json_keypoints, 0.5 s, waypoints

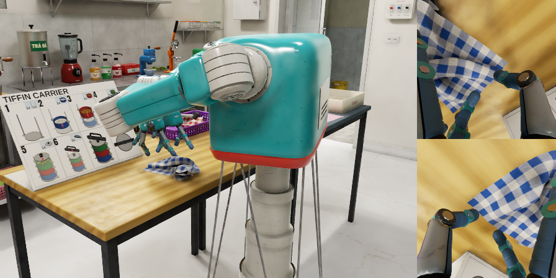R 401 -140 54, 0 -1 -100, 30 95 -1, 31, tips 0 -22 123, 96 0 109, 0 22 123, -96 0 109. L 413 -28 64, 0 -1 -100, 26 97 -1, 30, tips 0 22 124, 94 0 111, 0 -22 123, -92 0 112. Base. Camera -223 1017 469, 37 -88 -29, -92 -39 0
{"right": {"points": [401.0, -138.8, 174.3, 393.8, -163.7, 54.4, 409.0, -115.5, 54.2], "thumb": [0.0, -22.4, 122.8], "index": [96.2, 0.0, 108.6], "middle": [0.0, 21.6, 123.1], "ring": [-96.1, 0.0, 108.5]}, "left": {"points": [413.0, -26.4, 184.0, 419.4, -3.8, 63.6, 406.4, -52.3, 64.3], "thumb": [0.0, 21.9, 123.5], "index": [93.8, 0.0, 110.7], "middle": [0.0, -21.7, 123.2], "ring": [-92.1, 0.0, 112.1]}, "base": [0.0, 0.0, 0.000]}

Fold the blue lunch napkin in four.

{"right": {"points": [403.7, -137.6, 128.9, 395.9, -162.6, 9.1, 411.9, -114.4, 8.7], "thumb": [0.0, -22.2, 122.8], "index": [96.5, 0.0, 108.4], "middle": [0.0, 21.7, 123.0], "ring": [-95.8, 0.0, 108.1]}, "left": {"points": [413.3, -26.1, 183.6, 419.7, -3.3, 63.3, 406.6, -52.2, 64.0], "thumb": [0.0, 21.8, 123.6], "index": [96.6, 0.0, 108.0], "middle": [0.0, -22.0, 123.4], "ring": [-96.0, 0.0, 108.2]}}
